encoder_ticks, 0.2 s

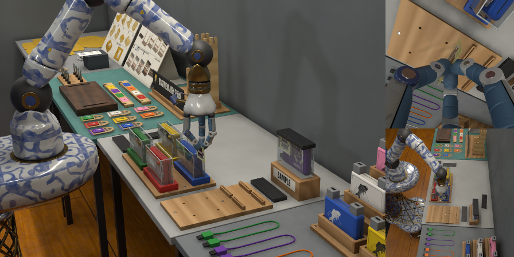R joints 11 29 -18 101 6 52 -31, 467 -211 161, -5 -6 -100, 100 0 -5, 0, tips 0 -7 147, 6 5 147, -6 5 146. Torso joints 549. Base. Camera -115 -1612 780, 35 87 -35, 92 -39 -4
2174,2379,1843,3203,2112,2636,1699,0,0,-7,147,6,5,147,-6,5,146,549,0,0,2048

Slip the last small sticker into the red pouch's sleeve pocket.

2078,2296,1828,3304,2059,2634,1803,0,0,4,141,-7,-4,138,5,-3,139,549,0,0,2048
